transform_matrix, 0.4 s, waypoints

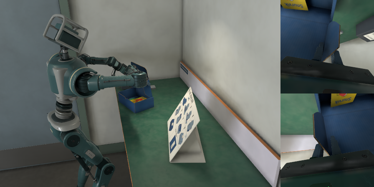R 558 -115 203, 71 7 -70, -11 99 0, 22. L 558 129 199, 71 -8 -70, 12 99 1, 23. Base. Camera -436 -1577 944, 49 77 -42, 83 -56 -6
right matrix: -0.699 -0.108 0.706 0.558 -0.079 0.994 0.074 -0.115 -0.710 -0.004 -0.704 0.203; gripper: 0.022
left matrix: -0.699 0.115 0.706 0.558 0.088 0.993 -0.075 0.129 -0.710 0.010 -0.705 0.199; gripper: 0.023
base: 0.000 0.000 0.000

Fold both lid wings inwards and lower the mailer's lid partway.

right matrix: -0.577 0.005 0.817 0.540 0.001 1.000 -0.006 -0.105 -0.817 -0.003 -0.577 0.190; gripper: 0.016
left matrix: -0.578 -0.005 0.816 0.540 0.004 1.000 0.009 0.119 -0.816 0.009 -0.578 0.185; gripper: 0.017
